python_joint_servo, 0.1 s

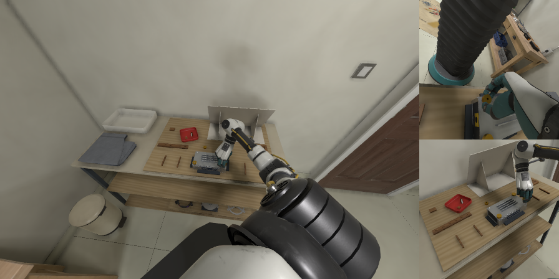R joints 15 41 79 76 -107 -103, 360 -412 93, 0 0 -100, -23 97 0, 15, tips 15 31 124, 24 61 126, 5 62 125, -10 43 56, -22 42 51. Torso joints 456. Base. Head -39 45. Camera 54 -57 760, 55 -44 -71, -63 -78 0
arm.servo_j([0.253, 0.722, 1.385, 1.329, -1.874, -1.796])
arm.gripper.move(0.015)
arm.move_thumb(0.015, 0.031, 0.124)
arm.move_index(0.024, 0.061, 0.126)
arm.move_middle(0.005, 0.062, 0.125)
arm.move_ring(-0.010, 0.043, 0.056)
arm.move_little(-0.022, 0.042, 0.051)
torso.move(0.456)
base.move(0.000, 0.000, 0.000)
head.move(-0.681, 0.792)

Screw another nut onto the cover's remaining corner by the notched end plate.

arm.servo_j([0.258, 0.709, 1.366, 1.309, -1.870, -1.812])
arm.gripper.move(0.000)
arm.move_thumb(0.017, 0.050, 0.118)
arm.move_index(0.022, 0.051, 0.122)
arm.move_middle(0.005, 0.052, 0.121)
